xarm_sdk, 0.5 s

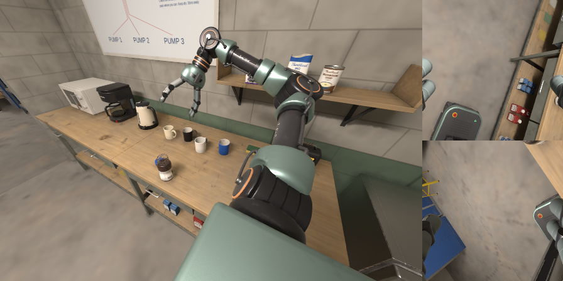R 446 -463 487, 35 48 -81, -52 -62 -59, 107, tips 0 -61 150, 12 63 150, -12 63 150. L 429 447 601, 57 -19 -80, 32 -85 42, 115, tips 0 66 147, 12 -66 148, -12 -66 148. Camera 95 -77 700, 38 -70 -60, -88 -48 0
right.set_servo_cartesian([446.0, -462.7, 487.3, -143.8, 2.1, -38.6])
right.set_gripper_position(723)
right.move_thumb(0.0, -61.2, 149.6)
right.move_index(11.5, 63.2, 149.8)
right.move_middle(-11.5, 63.2, 149.8)
left.set_servo_cartesian([428.6, 447.5, 601.0, 152.2, -24.9, 33.3])
left.set_gripper_position(774)
left.move_thumb(0.0, 66.3, 146.9)
left.move_index(11.5, -65.6, 147.7)
left.move_middle(-11.5, -65.6, 147.7)

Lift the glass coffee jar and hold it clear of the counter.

right.set_servo_cartesian([514.9, -459.2, 422.3, -130.0, 31.8, -56.5])
right.set_gripper_position(838)
right.move_thumb(0.0, -71.5, 145.1)
right.move_index(11.5, 70.4, 146.5)
right.move_middle(-11.5, 70.4, 146.5)
left.set_servo_cartesian([492.2, 384.1, 546.7, 128.5, 8.3, 46.5])
left.set_gripper_position(743)
left.move_thumb(0.0, 67.4, 145.3)
left.move_index(11.5, -65.8, 146.7)
left.move_middle(-11.5, -65.8, 146.7)
